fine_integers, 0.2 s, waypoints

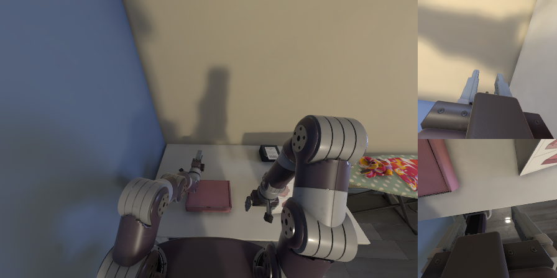R 292 -218 971, 0 0 -100, 0 -100 0, 94. L 634 68 931, 99 -16 1, 1 0 -100, 35. Base. Camera 25 1 1647, 73 1 -69, 2 -100 0
29156,-21785,97133,-31394,4,-69,9400,63355,6794,93113,-11283,13194,-13291,3476,0,0,0

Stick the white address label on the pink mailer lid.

29098,-21634,97181,-31393,2,-71,9400,63294,6934,93129,-11282,13193,-13292,3476,362,-512,-261
